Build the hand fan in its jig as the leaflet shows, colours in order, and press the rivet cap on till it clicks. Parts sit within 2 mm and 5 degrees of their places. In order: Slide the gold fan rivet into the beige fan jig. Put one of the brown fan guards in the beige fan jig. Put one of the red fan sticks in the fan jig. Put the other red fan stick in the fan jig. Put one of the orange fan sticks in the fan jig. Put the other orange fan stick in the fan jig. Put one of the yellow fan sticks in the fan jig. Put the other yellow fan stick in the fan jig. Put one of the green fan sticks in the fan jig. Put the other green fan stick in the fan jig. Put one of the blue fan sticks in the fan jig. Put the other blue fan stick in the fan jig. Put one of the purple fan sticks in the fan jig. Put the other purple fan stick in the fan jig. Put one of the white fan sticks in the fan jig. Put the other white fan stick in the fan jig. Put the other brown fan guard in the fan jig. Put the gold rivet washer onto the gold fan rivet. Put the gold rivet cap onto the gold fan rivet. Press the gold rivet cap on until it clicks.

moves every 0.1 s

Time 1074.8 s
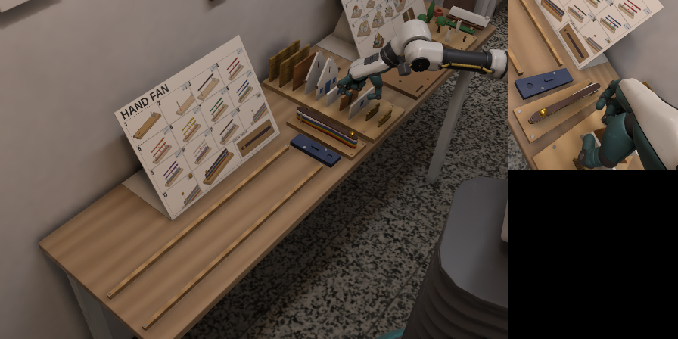C546 R571742550497600501402497519026t516519606i516575608m506543574r490540566l479539559e674701524

hold
hold
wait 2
R496502498500489499500
R490506498500478499500
R483511497500473500500
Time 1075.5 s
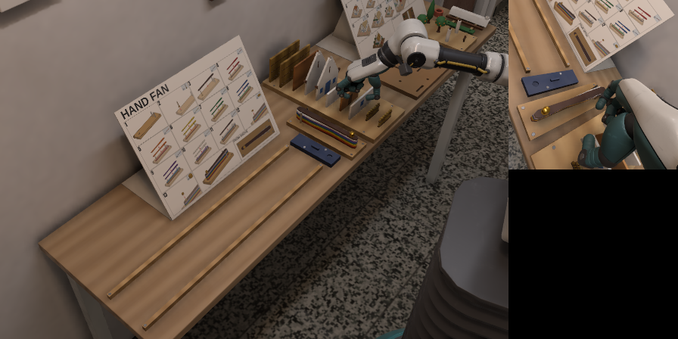C546 R570743550498600500400498504026t516519606i516575608m506543574r490540566l479539559e669706522

R478515495500472500500
R472520492500472500500
R468523491501471500500
R470522492501472500500
R475518493501472500500
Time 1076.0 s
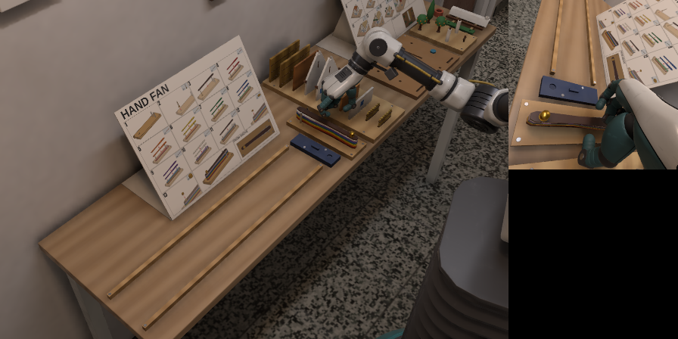C546 R556754547498600499411497455026t516519606i516575608m506543574r490540566l479539559e639722513

R483512495501472500500
R489508496501474500500
R494507498500483500500
R498508498
R501508498
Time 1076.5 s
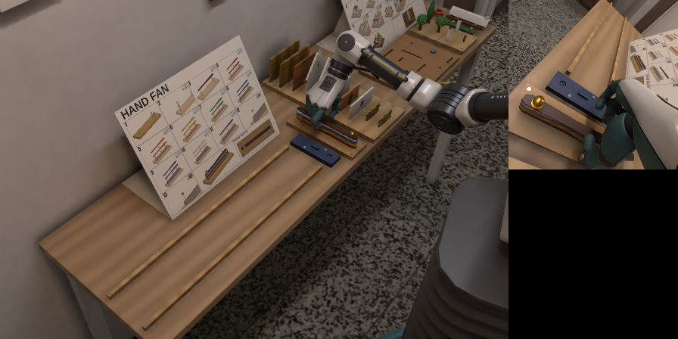C546 R549760545499600498432497427026t516519606i516575608m506543574r490540566l479539559e620718510

R501505498
R500502498
hold
hold
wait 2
R500498498
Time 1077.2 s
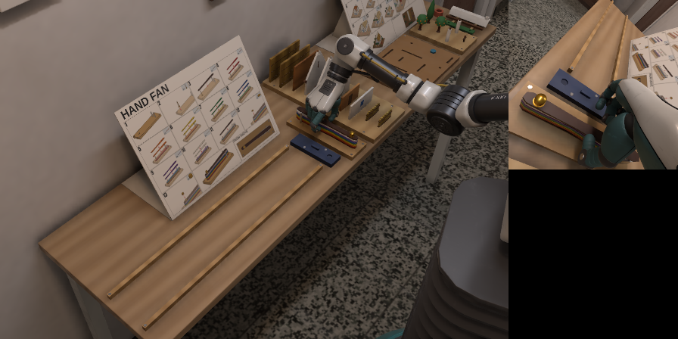C546 R549762545498600498432497427026t516519606i516575608m506543574r490540566l479539559e620719510

R499498497
hold
hold
hold
R500498498
hold
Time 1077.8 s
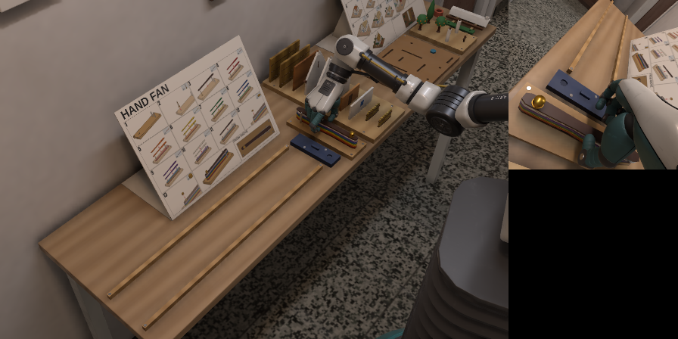C546 R549762544498600498432497427026t516519606i516575608m506543574r490540566l479539559e620719510

hold
hold
hold
R502498501
R504498503
R506498505
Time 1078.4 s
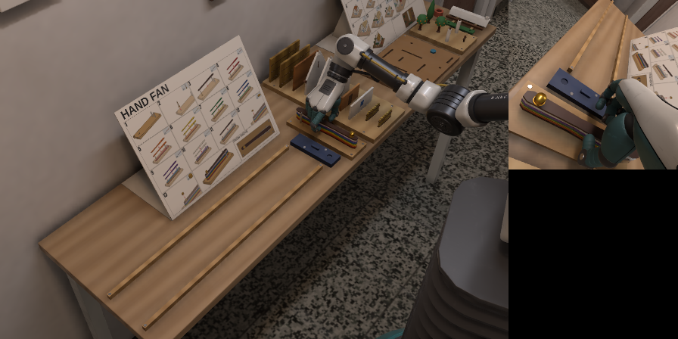C546 R550762545498600498432497427026t516519606i516575608m506543574r490540566l479539559e620719510

R508498506
R508498507
R507498506
R505498504
R503498502
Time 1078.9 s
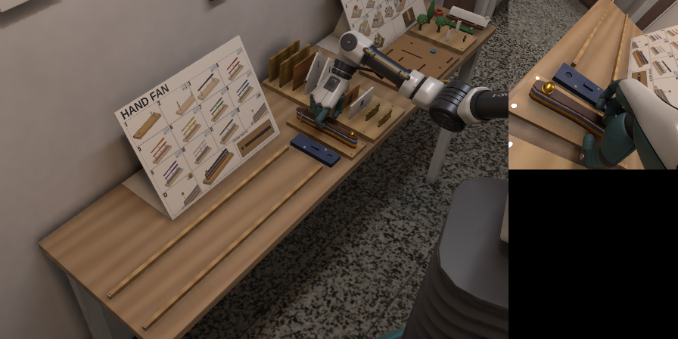C546 R553763549498600498432497427026t516519606i516575608m506543574r490540566l479539559e622718512

hold
R501498499
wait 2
R499498501
R497498503
R495498503
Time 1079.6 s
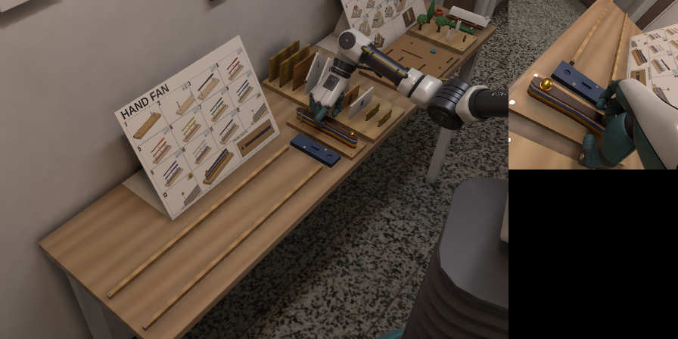C546 R552763550499600498432497427026t516519606i516575608m506543574r490540566l479539559e620716512

R496499503
R498498502
hold
hold
R501498499
R501498500
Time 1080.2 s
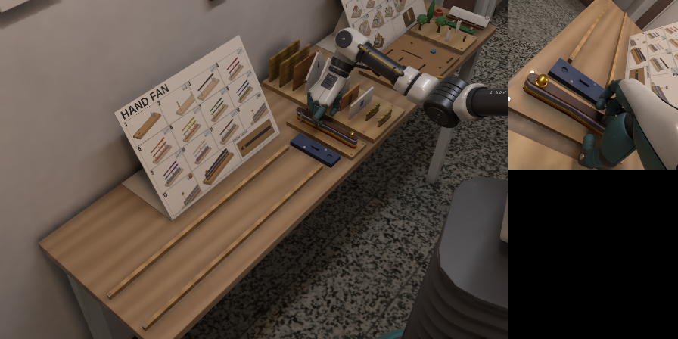C546 R551763552498600498432497427026t516519606i516575608m506543574r490540566l479539559e618715513

hold
hold
R501498498
hold
hold
R501498499
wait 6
R501497498
hold
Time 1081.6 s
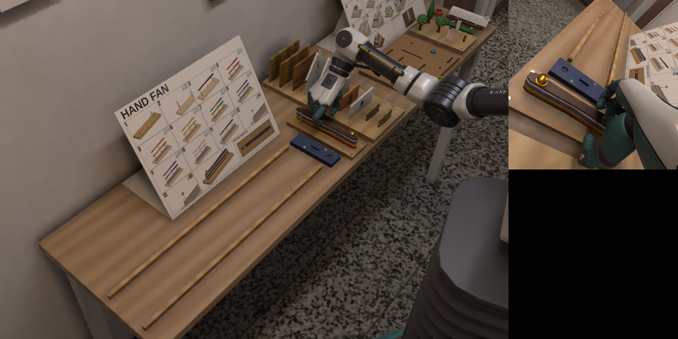C546 R551763552498600498432497427026t516519606i516575608m506543574r490540566l479539559e618715513

hold
hold
hold
R501498499
hold
R501498499
hold
hold
R501498499
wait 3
R501498499
hold
hold
R501498499
hold
hold
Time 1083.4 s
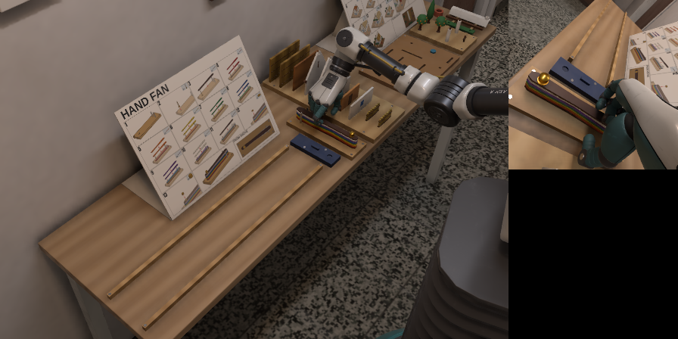C546 R552763552498600498432497427026t516519606i516575608m506543574r490540566l479539559e618715513

hold
R499497497
R498495495
R497491494
R498487495
R499486497
